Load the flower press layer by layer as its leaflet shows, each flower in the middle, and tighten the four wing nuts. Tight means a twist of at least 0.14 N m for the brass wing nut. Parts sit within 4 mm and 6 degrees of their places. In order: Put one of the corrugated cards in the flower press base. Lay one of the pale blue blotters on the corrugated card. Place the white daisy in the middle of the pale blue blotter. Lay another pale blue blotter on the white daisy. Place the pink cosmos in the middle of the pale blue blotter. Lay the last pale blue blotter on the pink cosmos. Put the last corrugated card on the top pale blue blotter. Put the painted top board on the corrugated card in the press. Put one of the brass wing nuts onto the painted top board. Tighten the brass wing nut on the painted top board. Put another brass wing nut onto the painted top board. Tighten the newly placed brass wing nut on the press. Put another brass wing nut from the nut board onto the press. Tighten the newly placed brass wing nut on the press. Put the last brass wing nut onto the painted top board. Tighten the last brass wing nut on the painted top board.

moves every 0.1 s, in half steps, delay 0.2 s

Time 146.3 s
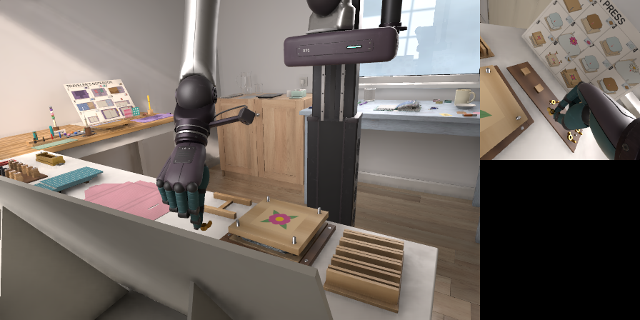C518 R477564368500600500480500402000t515541624i516553626m506544565r490541558l479540553e485436437

R550480526502504501500
R529492514m500501499r500501499l500501499
hold
hold
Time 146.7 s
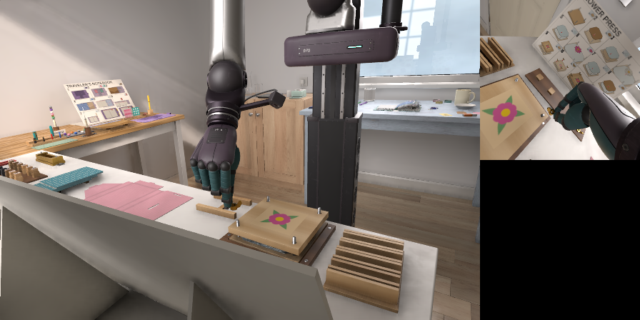C518 R489559373500600500476500403000t515541624i516553626m506544563r490541557l479541552e498423425

Rt502510497r499502499
hold
hold
hold
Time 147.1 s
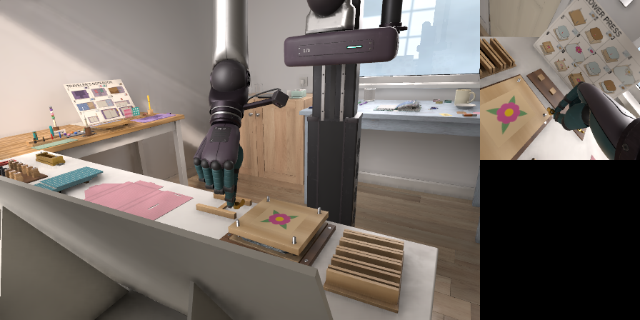C518 R490559374500600500476500403000t515540624i517553625m506545563r490543556l478542551e499422424

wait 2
R501506503
R501516503
R501526503500498500500
R499532502
R499528502
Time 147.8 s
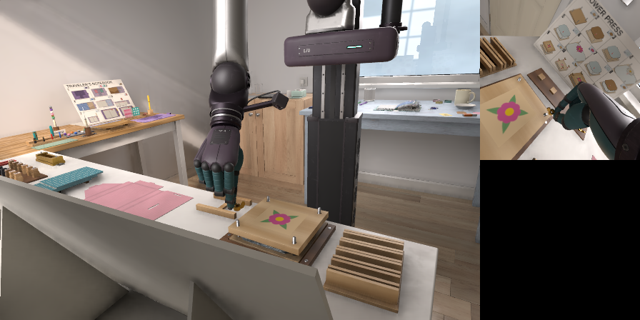C518 R490561374500600500476500403000t515540624i517553625m506545563r490543556l478542551e499424424

R501520503
R502510501
R503506502
R503504499
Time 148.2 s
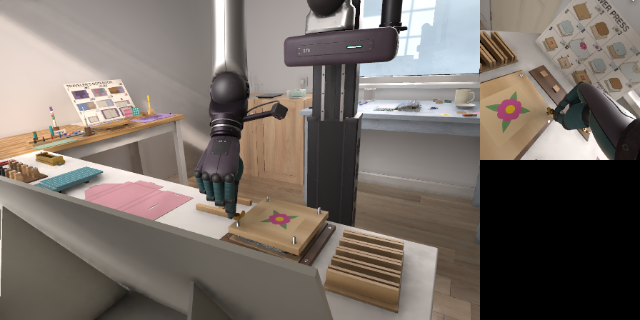C518 R489565374500600500477500403000t515540624i517553625m506545563r490543556l478542551e498428423

R501502498
R497500501
R498500503
R498500506
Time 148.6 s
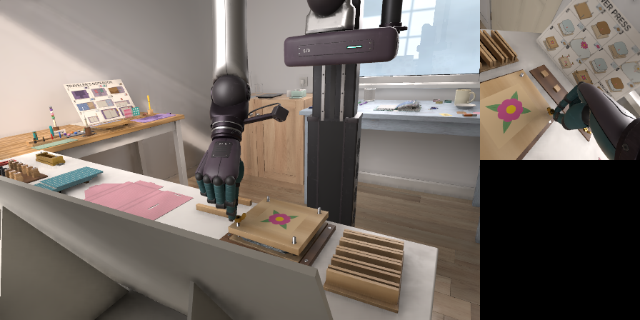C518 R490566373500600500477500403000t515540624i517553625m506545563r490543556l478542551e498429422

R501500506
R502500504
R503500502
R503502499
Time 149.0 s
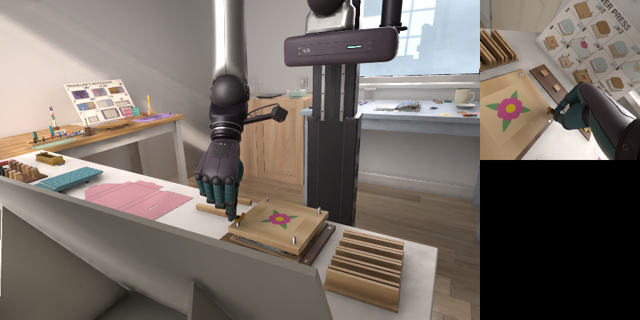C518 R489566374500600500477500403000t515540624i517553625m506545563r490543556l478542551e497429422

R503504499
hold
hold
hold
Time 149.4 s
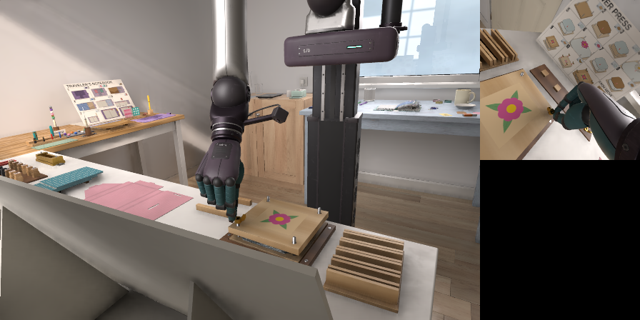C518 R490566374500600500477500403000t515540624i517553625m506545563r490543556l478542551e497429422

Rt501508497i501492497
Rt500503499i500497499
Rt500499500i500501500
Rt500497500i500503500
Rt500495500i499505500
Rt501484499i499516499m500499505r500498504l500498504
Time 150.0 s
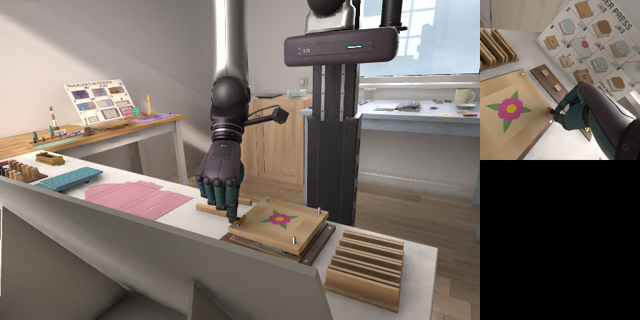C518 R490567374500600500477500403000t515539624i516554626m506545563r490543556l478542551e497429422

Rt500487500i499514500m500499504r500499503l500499503
Ri499509500m500499507r500498506l501498506
Rm500500504l501499504
Rm500501504r500500504l500500503
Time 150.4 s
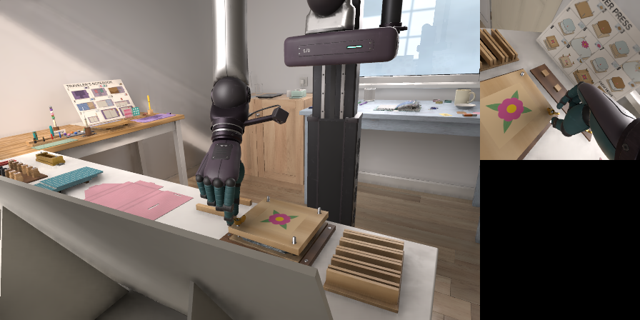C518 R490567373500600500477500403014t515527624i515567625m506544566r490542559l478540554e497429422

Rm500500502r500500502l500500502
R501502498m500500502r500500502
R506506494m500500502r500500502
R518506490m500500502r500500502l501500501
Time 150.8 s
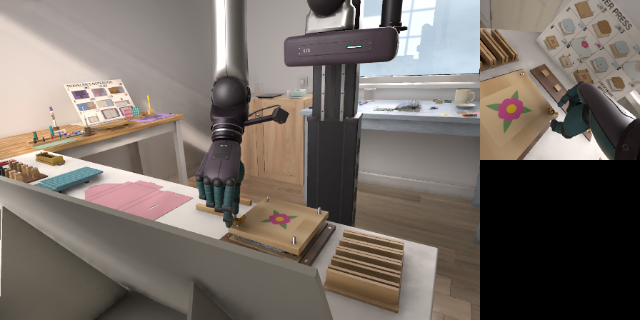C518 R490567373500600500477500403018t515524624i515570625m506544572r490541564l478539558e497430422

R530504487m500500502r500499501
R534500477r500499501
R526498467
R509498461
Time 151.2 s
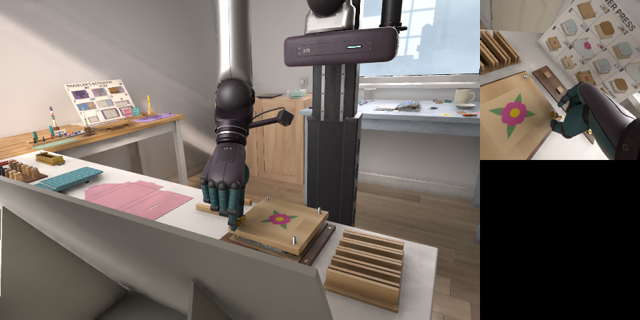C518 R493568372500600500477500403017t515524624i515570625m507543574r490540566l479539559e499430419

R491498463
R472498474t501503500
R458498487
R456498487t499507499
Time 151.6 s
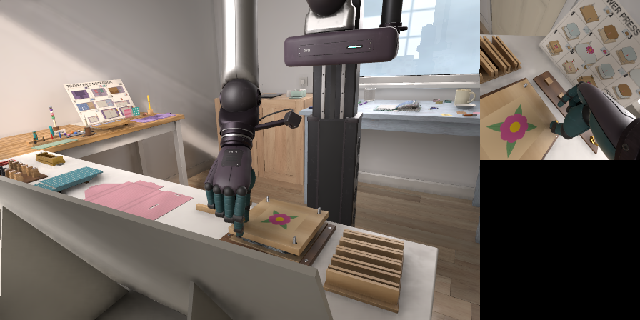C518 R494568366500600501477501403022t515520625i515570625m507543574r490540566l479539559e502431416

R459498485t494508499
R463498497
R471500519t492505499
R487500542t495501499
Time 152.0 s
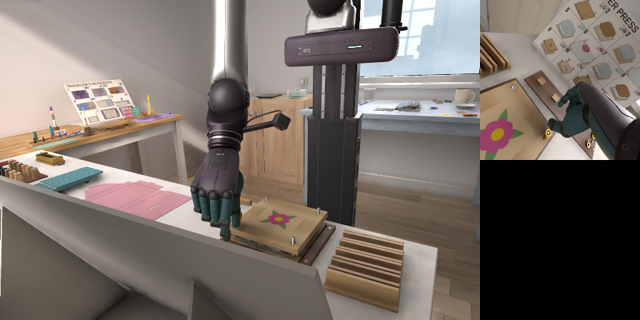C518 R488567363500600500476500403015t518526624i515570625m507543574r490540566l479539559e499433419

R505498551t500498500
R523498549t502496501
R535500538
R543500519
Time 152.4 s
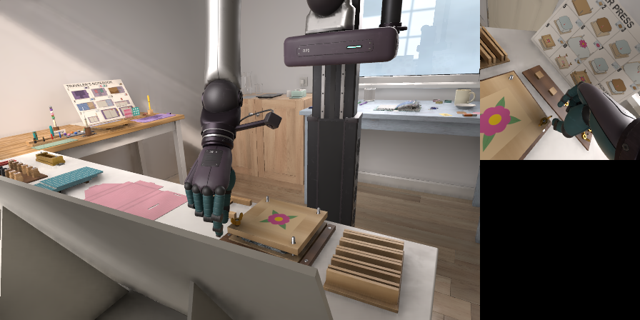C518 R486567369500600500477500403014t513527624i515570625m507543574r490540566l479539559e495432423

R545500501
R538498482
R527498470
R511498462t502500500
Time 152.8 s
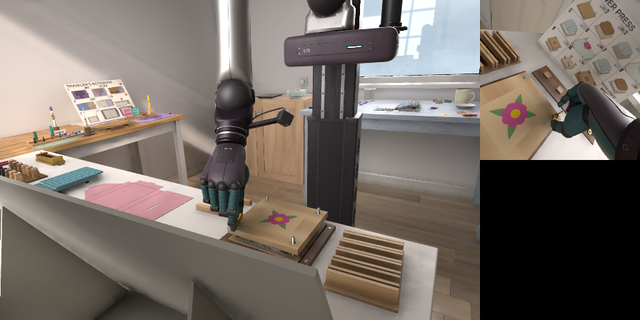C518 R493568371500600500477500403017t513524625i515570625m507543574r490540566l479539559e499430420

R492498461t504502500
R473498472t504504499
R459498482t503507499
R457498486t500509498
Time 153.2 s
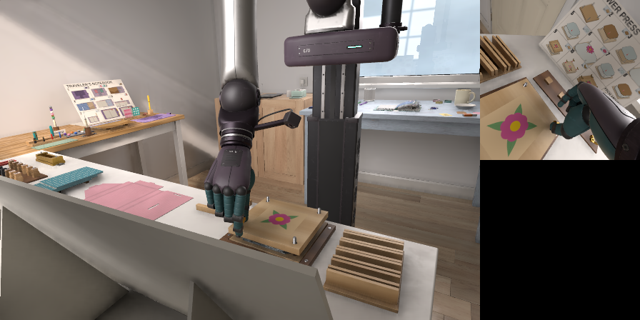C518 R494568366500600501477501403023t515518625i515570625m507543574r490540566l479539559e502431416

R461498484t495509498
R464498496t492509499
R467498517t492506499
R484500539t494501500
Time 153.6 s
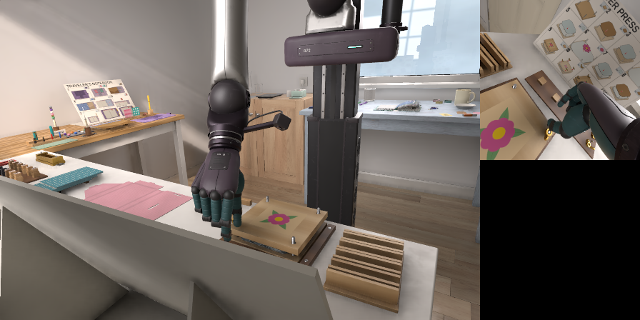C518 R488567363500600500477500403016t520525624i515570625m507543574r490540566l479539559e498433419

R503498550t498497501
R523498549t501496501
R537500539
R544500520t501498500
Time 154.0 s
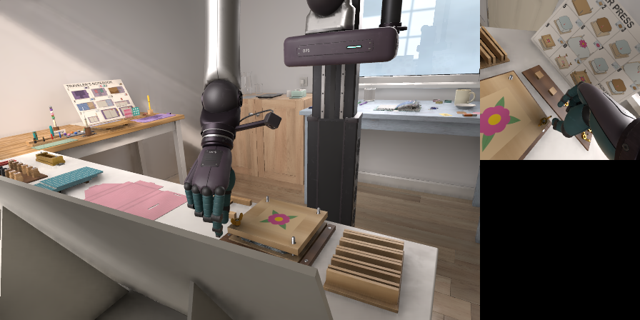C518 R486568369500600500477500403014t513527624i515570625m507543574r490540566l479539559e495433423

R545500501
R538498482
R525500469
R509498461
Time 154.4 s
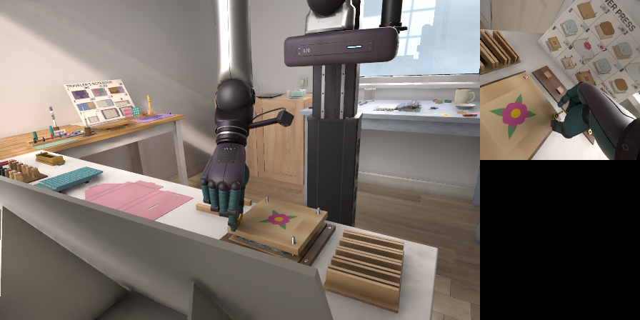C518 R493568371500600500477500403017t513524624i515570625m507543574r490540566l479539559e498431420

R493500460t503502500
R473498472t504504500
R459498482
R457498486t500509499
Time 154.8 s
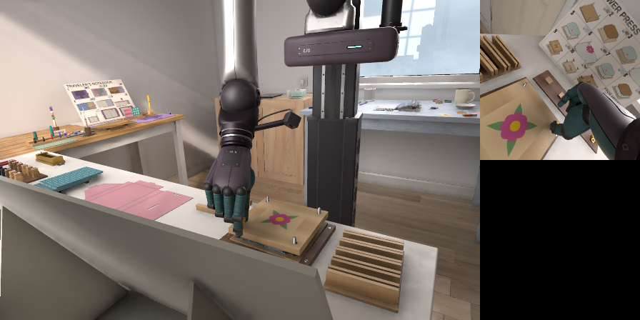C518 R494568366500600501477501403023t515519625i515570625m507543574r490540566l479539559e501431417

R461498484t495509499
R463498497t492509499
R469498518t492506499
R484498539t494501499
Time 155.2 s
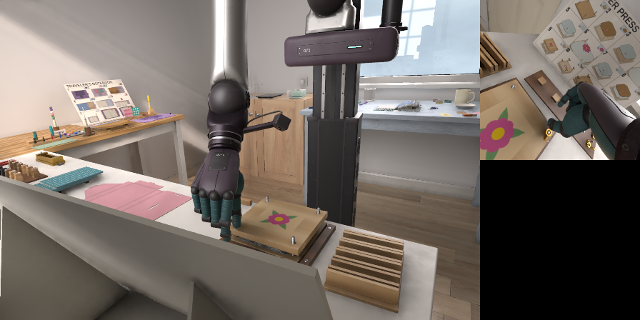C518 R488568363500600500477500403015t520526624i515570625m507543574r490540566l479539559e498433419

R501498549t499497500
R509498537t501495501
R509500523
hold
